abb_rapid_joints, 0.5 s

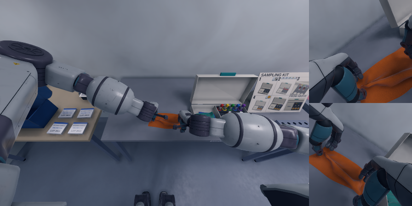R joints 61 61 -84 138 17 -80 87, 461 -177 53, 0 1 -100, 100 -7 -1, 56, tips 21 20 153, 30 96 155, 6 96 155. L joints 102 30 -125 124 28 -69 110, 536 5 45, 1 0 -100, -99 12 -1, 32, tips 21 -32 153, 30 -84 154, 6 -84 154. Torso joints 546. Base. Head 0 50. Camera 135 0 671, 64 0 -77, 0 -100 0
T_ROB_R: MoveAbsJ [60.7,61.0,-84.0,137.9,17.4,-80.3,86.8], vmax, fine, tool0;
T_ROB_R: g_MoveTo 55.5;
T_ROB_R: Set_thumb [20.9,20.1,153.4];
T_ROB_R: Set_index [29.6,96.0,154.8];
T_ROB_R: Set_middle [6.0,96.2,154.8];
T_ROB_L: MoveAbsJ [101.9,29.6,-124.9,123.8,28.2,-69.4,110.3], vmax, fine, tool0;
T_ROB_L: g_MoveTo 31.6;
T_ROB_L: Set_thumb [21.4,-32.0,153.1];
T_ROB_L: Set_index [29.6,-83.8,154.5];
T_ROB_L: Set_middle [5.8,-84.2,154.3];
Set_torso [546.2];
Set_base [0.0,0.0,0.0];
Set_head [0.0,50.0];

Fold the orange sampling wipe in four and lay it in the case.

T_ROB_R: MoveAbsJ [65.0,65.9,-83.6,139.0,24.0,-70.9,74.9], vmax, fine, tool0;
T_ROB_R: Set_thumb [21.2,20.7,153.4];
T_ROB_R: Set_index [29.6,96.2,154.8];
T_ROB_R: Set_middle [6.0,95.5,154.7];
T_ROB_L: MoveAbsJ [101.5,28.4,-124.7,120.7,28.7,-67.7,109.6], vmax, fine, tool0;
T_ROB_L: g_MoveTo 31.9;
T_ROB_L: Set_thumb [21.7,-31.8,153.2];
T_ROB_L: Set_index [29.4,-84.0,154.7];
T_ROB_L: Set_middle [5.9,-84.1,154.3];
Set_base [0.1,0.1,0.0];
Set_head [-0.1,50.0];
